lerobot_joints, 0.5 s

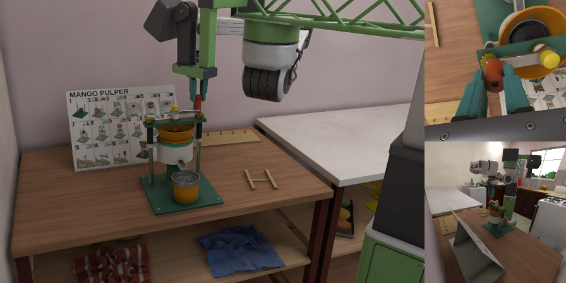R joints 80 100 -80 128 -75 90 -99, 625 -77 313, 1 3 -100, 52 85 3, 25. Torso joints 406. Base. Camera -175 910 703, 55 -74 -40, -79 -61 4
{"j1.pos": 80.0, "j2.pos": 100.2, "j3.pos": -79.9, "j4.pos": 128.4, "j5.pos": -75.2, "j6.pos": 89.6, "j7.pos": -99.3, "grip.pos": 26, "t1.pos": 406.1, "forward.pos": 0.0, "left.pos": 0.0, "turn_left.pos": 0.0}

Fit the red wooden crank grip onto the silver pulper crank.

{"j1.pos": 80.4, "j2.pos": 100.0, "j3.pos": -80.0, "j4.pos": 128.5, "j5.pos": -75.5, "j6.pos": 89.6, "j7.pos": -99.5, "grip.pos": 38, "t1.pos": 406.1, "forward.pos": 0.0, "left.pos": 0.0, "turn_left.pos": 0.0}
